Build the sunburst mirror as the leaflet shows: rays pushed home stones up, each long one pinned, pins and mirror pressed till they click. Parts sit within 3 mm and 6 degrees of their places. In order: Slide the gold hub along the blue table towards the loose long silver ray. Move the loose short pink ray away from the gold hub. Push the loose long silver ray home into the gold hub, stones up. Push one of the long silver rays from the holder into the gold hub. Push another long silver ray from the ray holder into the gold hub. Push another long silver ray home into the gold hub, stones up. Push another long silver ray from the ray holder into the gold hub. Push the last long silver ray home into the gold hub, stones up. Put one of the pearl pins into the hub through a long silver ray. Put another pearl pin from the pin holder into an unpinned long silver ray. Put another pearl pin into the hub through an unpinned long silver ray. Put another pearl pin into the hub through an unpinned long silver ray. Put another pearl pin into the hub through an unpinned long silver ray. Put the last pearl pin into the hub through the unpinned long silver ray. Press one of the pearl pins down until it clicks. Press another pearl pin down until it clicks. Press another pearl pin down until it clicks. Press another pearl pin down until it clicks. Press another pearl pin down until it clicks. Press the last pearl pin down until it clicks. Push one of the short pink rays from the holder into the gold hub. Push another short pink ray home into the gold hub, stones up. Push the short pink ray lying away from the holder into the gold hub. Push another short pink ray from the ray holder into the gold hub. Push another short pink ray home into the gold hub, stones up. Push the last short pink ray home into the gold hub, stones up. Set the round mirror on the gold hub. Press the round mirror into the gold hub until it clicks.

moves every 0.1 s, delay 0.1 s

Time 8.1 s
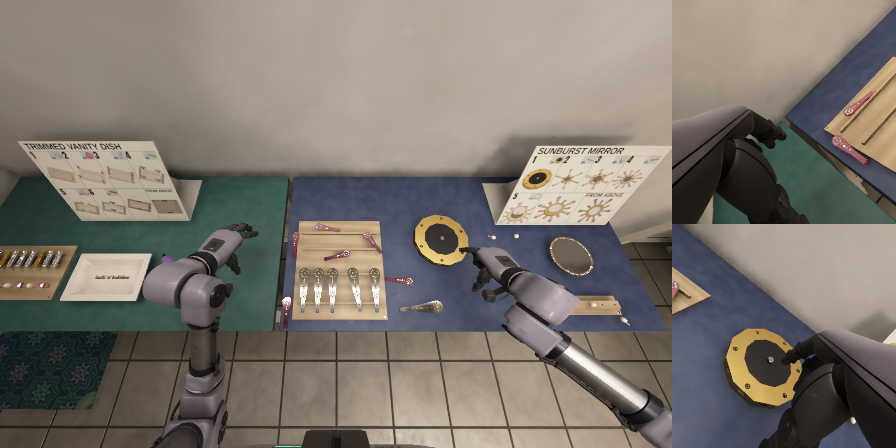C567 R595661286500600500501500600072t515488623i526604625m505545582r489541582l473539583e632593191 L432651298504599513473514405096t515512623i526395624m505394625r484394622l460398603e424649200 E500566

Rl500500489
Rt500501500i500497501r500500497l500500496
R501500502t500504501i499491501
R501502504t500507501i499489501l500501498
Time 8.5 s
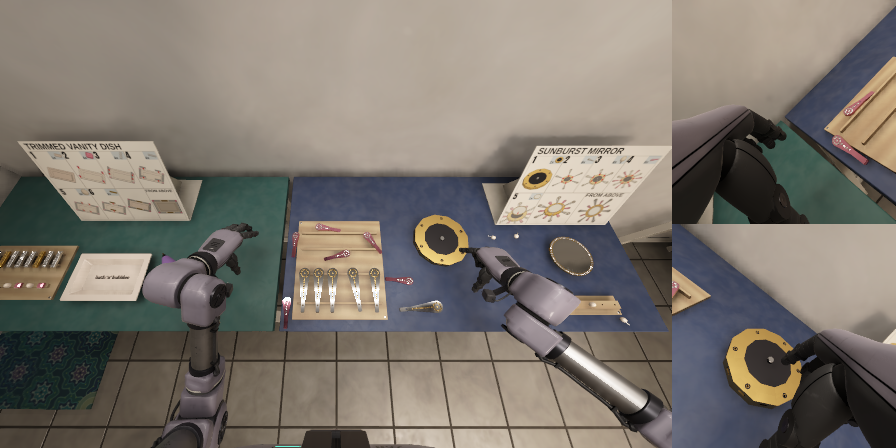C567 R595661287500600500501500600069t515489623i526603625m505543575r489540566l473537561e632593191 L432651298504599513473514405096t515512623i526395624m505394625r484394622l460398603e424649200 E500566

R500505510t500509501i499489500
R498510518t500510501i499490496
R498514528t500510498i499490491
R499520541t500511492i499490487
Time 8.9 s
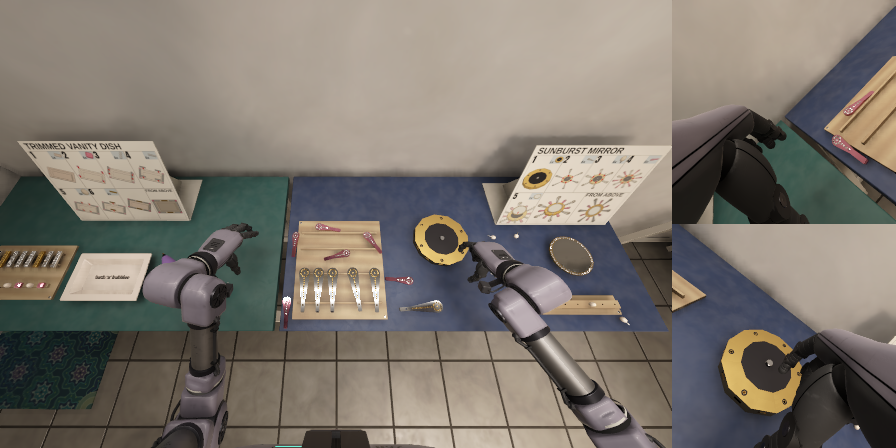C567 R595664293499600500501500600050t515500625i524587623m505543575r489540566l473538559e620615188 L432651298504599513474514405096t515512623i526395624m505394625r484394622l460398603e424649200 E500566

R498524549t500511488i499491488
R496526552t500510486i499491493
R497523547t500510491i499491497
R500516533t500510495i499494499
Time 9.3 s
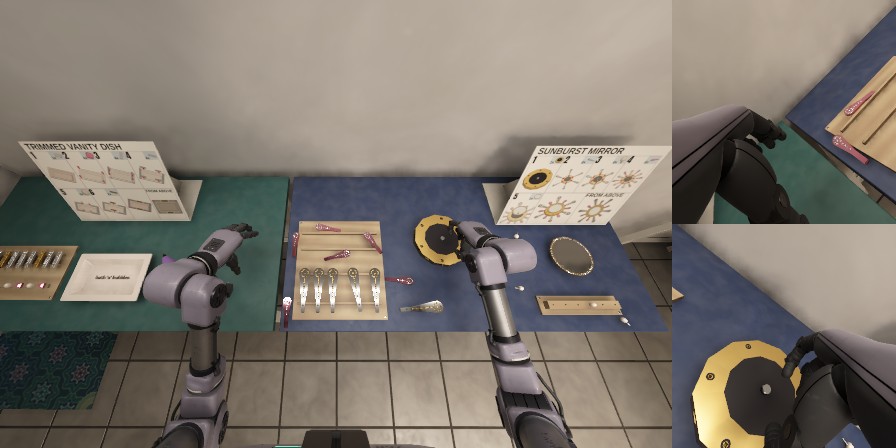C567 R594674314499600500500500600029t515515611i523574610m505543575r489540566l473538559e593640207 L432651298503599513474514405096t515512623i526395624m505394625r484394622l460398603e425649200 E500566

R501510519t500509499i499495500
R502505507t500505499i499493498m500500499r500500499l500500499
Rt500498500i500499500r500500501l500500501
Rt500499500i500501500r500500501l500500501
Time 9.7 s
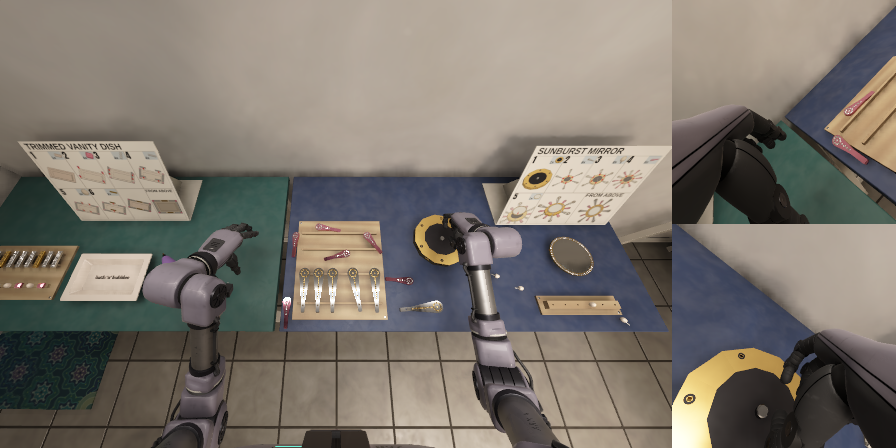C567 R594678321499600500501500600016t515524608i523566609m505543574r489540565l473538559e585643218 L432651298504599513473514405096t515512623i526395624m505394625r484394622l460398603e424649200 E500566

R501500500t500502500i500499500l500500501
Rt500499500i500500501
Rt500502500
hold
Ri500501500
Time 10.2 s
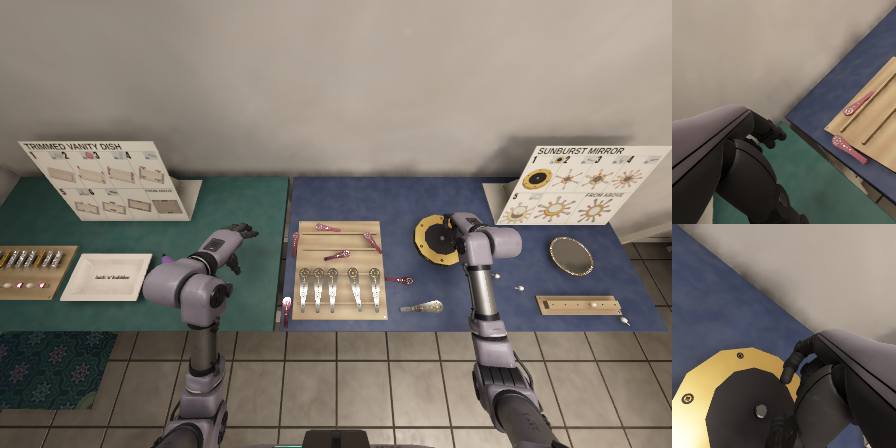C567 R594678321500600500501500600017t515523608i523567610m505543574r489540567l473538560e585643218 L432651298504599513473514405096t515512623i526395624m505394625r484394622l460398603e424649200 E500566

hold
hold
R500508500
R500517500
R500522499
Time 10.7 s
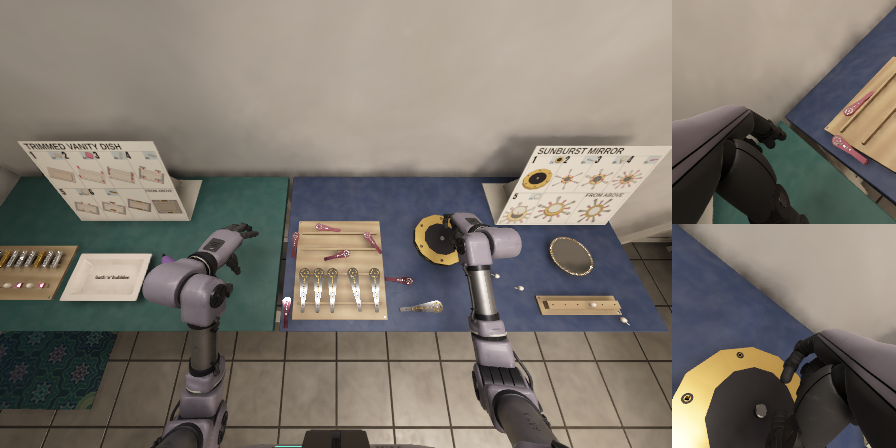C567 R594679321500600500501500600016t516525608i523568610m505543574r489540567l473538560e584643218 L432651298504599513473514405096t515512623i526395624m505394625r484394622l460398603e424649200 E500566

R500521499
R500518499
R500514500
hold
